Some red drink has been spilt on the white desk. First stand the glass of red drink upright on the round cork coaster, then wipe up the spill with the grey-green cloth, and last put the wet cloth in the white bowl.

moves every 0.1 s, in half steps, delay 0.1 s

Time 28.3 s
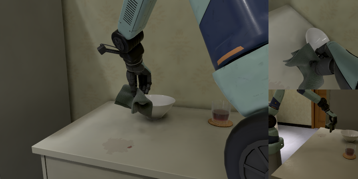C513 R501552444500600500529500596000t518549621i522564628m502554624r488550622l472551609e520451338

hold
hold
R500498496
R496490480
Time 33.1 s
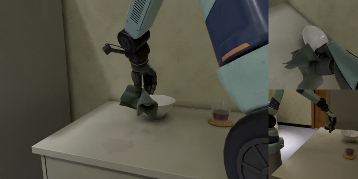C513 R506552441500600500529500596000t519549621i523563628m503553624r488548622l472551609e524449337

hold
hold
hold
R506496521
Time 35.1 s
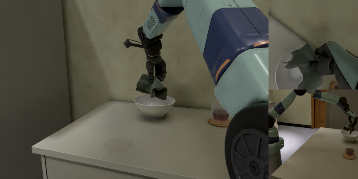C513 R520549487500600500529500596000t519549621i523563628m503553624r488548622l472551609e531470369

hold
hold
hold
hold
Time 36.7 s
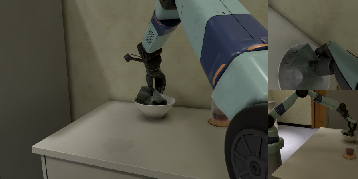C513 R520566487500600500529500596000t519549621i523563628m503553624r488548622l472551609e529476373

R502574500e494530521
R500558502e494524515
R500538500
hold
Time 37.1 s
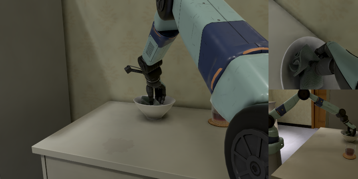C513 R520576487500600500529500596000t519549621i523563628m503553624r488548622l472551609e528480376

hold
hold
hold
R500500500t502529482i496468486m502491495r500501500
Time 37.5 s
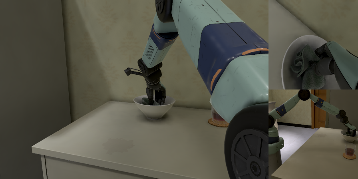C513 R520577487500600500529500596000t519549621i523563628m503553624r488548622l472551609e528481376

R500498500t500515491i497480492m501500498r499509501l498507502
Rt497485502i498503498m501517501r499521502l498520502
Rt496464504i498517498m501523501r499531500l500529501
Rt497459504i498520498m501528501r501523499l501523499
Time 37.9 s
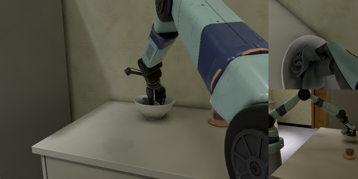C513 R520577487500600500529500596014t516537623i521567626m504567625r487568623l470569612e528481376

R500496500i499519499r501512498
R500478500t500488499i500507499m500509500r501507499l502508498
R500456500t500498500m500502500
R500432500t500501500
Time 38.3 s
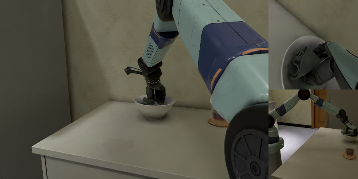C513 R520574487500600500529500596059t515509624i521584625m504584625r488583622l472585610e529479375

R502418500
R501408494
R502406486
R504404465
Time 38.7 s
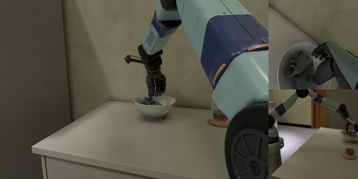C513 R520560486500600500529500596058t515510624i521583625m504584625r488584622l473586609e530473371

R506406445
R509408424
R510416412
R511432418
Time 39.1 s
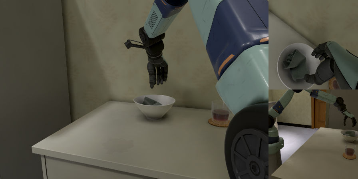C513 R522545476500600500529500596058t515510624i521583625m504584625r488584622l473586609e532461360

R509450435
R505470459
hold
hold
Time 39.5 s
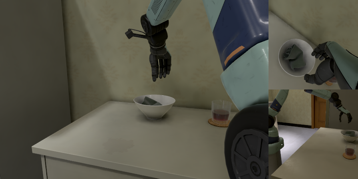C513 R523539468500600500529500596058t515510624i521583625m504584625r488584622l473586609e534455351

hold
hold
hold
hold
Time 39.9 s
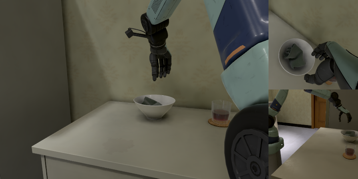C513 R523539467500600500529500596058t515510624i521583625m504584625r488584622l473586609e534455351

hold
hold
hold
hold
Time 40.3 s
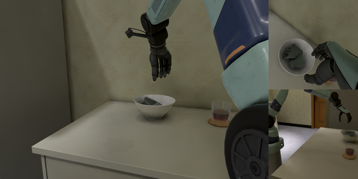C513 R523539467500600500529500596058t515510624i521583625m504584625r488584622l473586609e534455351

hold
hold
hold
hold
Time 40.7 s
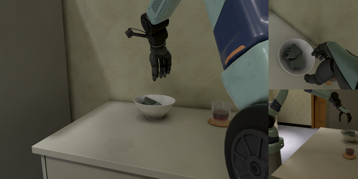C513 R523539467500600500529500596058t515510624i521583625m504584625r488584622l473586609e534455351

hold
hold
hold
hold
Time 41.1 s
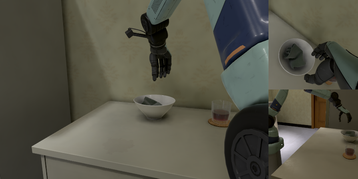C513 R523539467500600500529500596058t515510624i521583625m504584625r488584622l473586609e534455351

done
